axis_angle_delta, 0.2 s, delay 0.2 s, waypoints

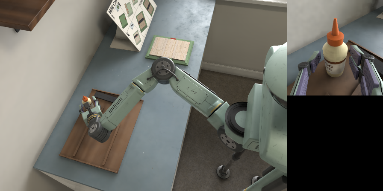R 901 -32 53, 64 -64 -43, -70 -71 0, 62. Base. Camera 383 414 1031, 23 -49 -84, -95 -30 -8

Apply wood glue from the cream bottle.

position: 0.0 0.1 0.0; gripper: 3.9
base: 0.0 0.0 0.0
